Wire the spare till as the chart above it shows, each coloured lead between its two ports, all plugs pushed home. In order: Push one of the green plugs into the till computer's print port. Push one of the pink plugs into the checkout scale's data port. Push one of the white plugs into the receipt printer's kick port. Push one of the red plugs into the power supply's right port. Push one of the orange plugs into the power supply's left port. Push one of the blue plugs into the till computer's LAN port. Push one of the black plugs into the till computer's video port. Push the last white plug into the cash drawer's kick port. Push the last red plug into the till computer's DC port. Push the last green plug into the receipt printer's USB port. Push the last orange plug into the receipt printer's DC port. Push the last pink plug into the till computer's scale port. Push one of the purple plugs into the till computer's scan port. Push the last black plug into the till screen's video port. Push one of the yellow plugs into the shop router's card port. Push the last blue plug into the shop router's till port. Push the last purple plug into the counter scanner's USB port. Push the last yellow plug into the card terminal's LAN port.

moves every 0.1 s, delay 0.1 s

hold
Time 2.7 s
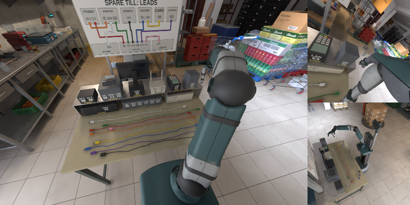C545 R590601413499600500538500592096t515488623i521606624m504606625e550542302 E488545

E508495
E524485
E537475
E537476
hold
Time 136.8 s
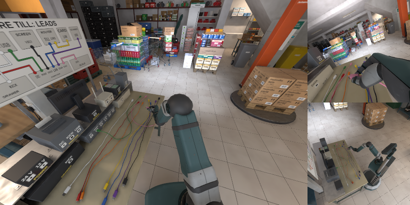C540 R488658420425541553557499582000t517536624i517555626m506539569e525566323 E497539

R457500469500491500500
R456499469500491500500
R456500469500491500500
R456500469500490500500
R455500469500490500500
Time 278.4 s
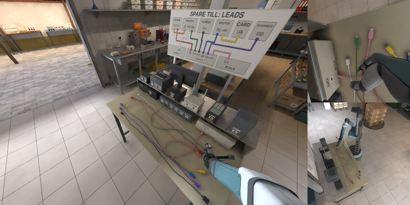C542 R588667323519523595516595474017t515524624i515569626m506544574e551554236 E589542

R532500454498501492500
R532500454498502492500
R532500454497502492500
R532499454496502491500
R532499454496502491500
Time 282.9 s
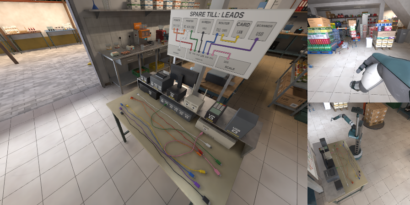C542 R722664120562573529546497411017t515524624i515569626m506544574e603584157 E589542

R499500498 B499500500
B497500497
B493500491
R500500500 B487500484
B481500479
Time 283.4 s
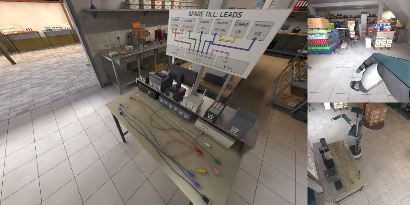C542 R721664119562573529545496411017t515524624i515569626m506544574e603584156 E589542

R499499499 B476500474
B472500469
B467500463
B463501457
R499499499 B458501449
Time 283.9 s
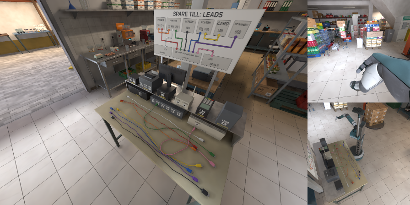C542 R722665119562573529545497411017t515524624i515569626m506544574e603584156 E589542

B455501443
R499500500 B451501438
R499500500 B448502431
R499499499500500499500 B446502426
B444503421
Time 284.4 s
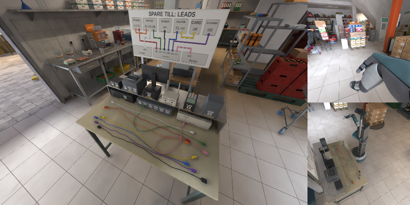C542 R721665119562573529545496411017t515524624i515569626m506544574e603584156 E589542

R500500500500500500500 B442503418
B440504416
B439504415
R499500500 B439504414
B439504414
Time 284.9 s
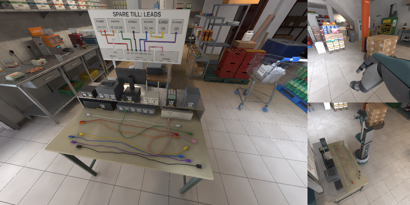C542 R722664119563572529545496411017t515524624i515569626m506544574e603584156 E589542

B440505414
B441505416
B443504420
B445504425
B447504427
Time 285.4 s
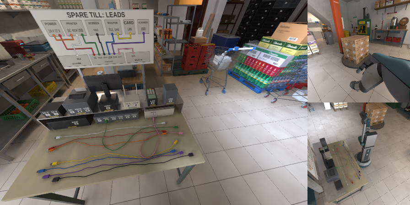C542 R722664119563572529545496411017t515524624i515569626m506544574e603584157 E589542

B450504430
B454503436
B458503442
R501500501 B461503447
R500500500 B466502453
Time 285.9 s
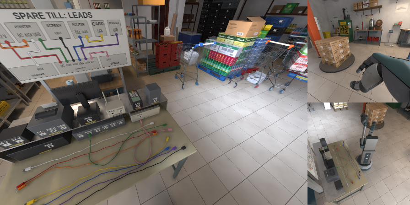C542 R722664119563572529545496411017t515524624i515569626m506544574e603584156 E589542

B471502461
R501500501 B476502468
R501501501 B480501475
B485501483
R501500502 B491501489
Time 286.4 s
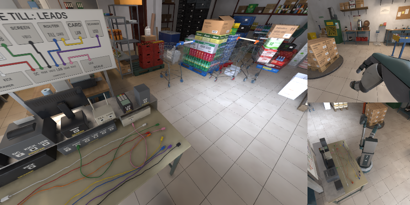C542 R722664119563572529545496411017t515524624i515569626m506544574e603584157 E589542

hold
B495501501
B486501508
B475500518
B465500530
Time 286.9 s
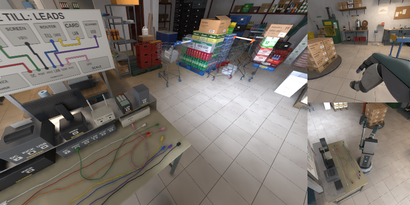C542 R721665120563572529545496411017t515524624i515569626m506544574e602584157 E589542

R499499502 B456499539
B448498546
R499499501 B441497551
R499499500500500500500 B436496552
R500500500 B433496554
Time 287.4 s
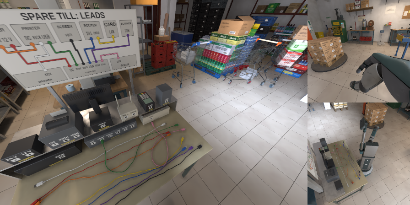C542 R722664120563572529545496411017t515524624i515569626m506544574e603584157 E589542

B431496554
R500500500 B430495554
B432495553
B435496548
B440496542
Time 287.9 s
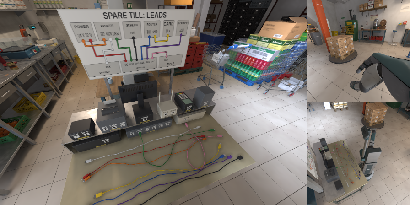C542 R722664120563572529545496411017t515524624i515569626m506544574e603584156 E589542

B446497538
R500500500 B454497531
B463498524
B473498517
R501501499 B483498509
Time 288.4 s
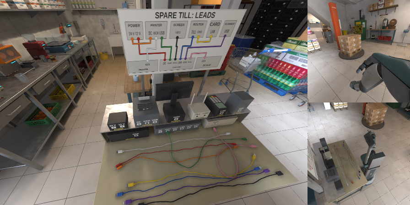C542 R722664120563572529545496411017t515524624i515569626m506544574e604584156 E589542

R501501499 B493498503
B499498504
B501498512
B501498523
R500499502 B500498532
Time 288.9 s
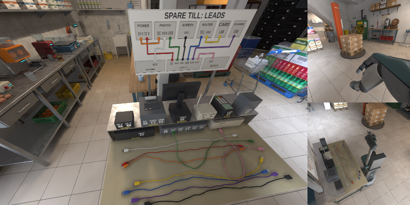C542 R722665120563572529545497411017t515524624i515569626m506544574e603584157 E589542

B500498540
B500498546
R500500500 B500498553
B500498559
R500500501 B500498565
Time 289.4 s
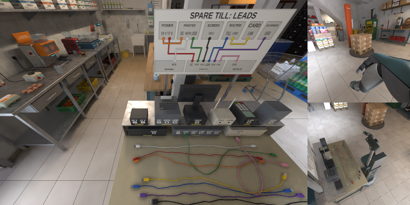C542 R722664120563572529545497411017t515524624i515569626m506544574e603584157 E589542

B501498570
B501498574
B501498578
R500499501 B500498582
B500498583
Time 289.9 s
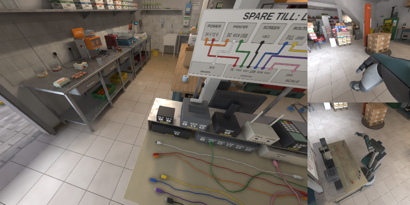C542 R722665120563572529546497411017t515524624i515569626m506544574e603584157 E589542

B501498583
B501498583
B501498585
B500498583
B501498579
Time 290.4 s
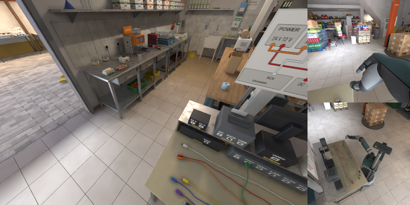C542 R722664120563572529546497411017t515524624i515569626m506544574e603584157 E589542

B501498575
B501498572
B500498568
R499500500 B500498562
R499500499 B501498555
